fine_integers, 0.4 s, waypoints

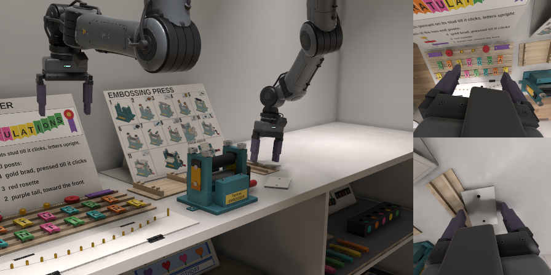R 341 -449 27, 0 16 -99, -25 -96 -15, 81. L 400 246 253, 10 0 -99, -29 -96 -3, 94. Base. Camera -635 790 413, 70 -69 -20, -70 -71 1
34063,-44937,2695,-29618,3787,312,8146,39981,24585,25263,-30875,4573,-1598,9400,0,0,0

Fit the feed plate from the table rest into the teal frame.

34128,-44973,2080,-29633,3804,263,8146,39986,24589,25265,-30876,4574,-1596,9400,1,27,4
